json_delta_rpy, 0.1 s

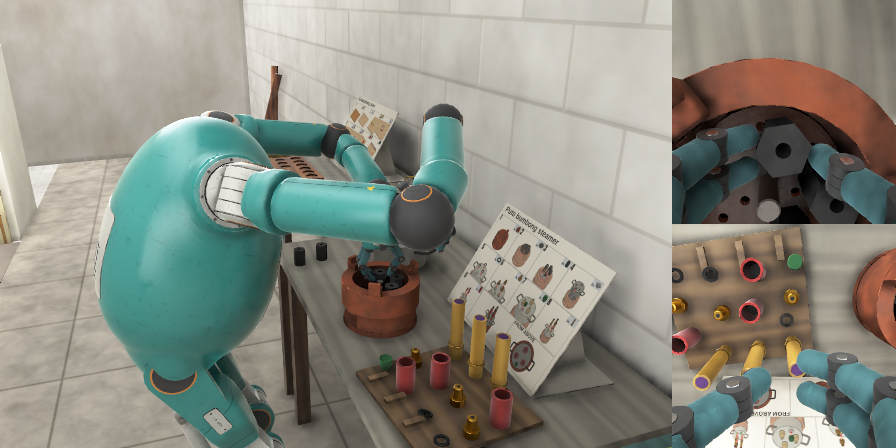R 417 -243 313, 0 2 -100, 0 100 2, 16, tips 0 -17 145, 12 16 147, -12 15 146. L 415 40 111, 11 21 -97, 98 -20 7, 32, tips 0 25 145, 12 -24 147, -12 -24 146. Base. Camera -86 -1190 769, 28 89 -37, 95 -30 -2

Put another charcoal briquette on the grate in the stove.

{"left": {"position": {"x": -0.1, "y": 1.0, "z": 13.0}, "grip": 0.28}}
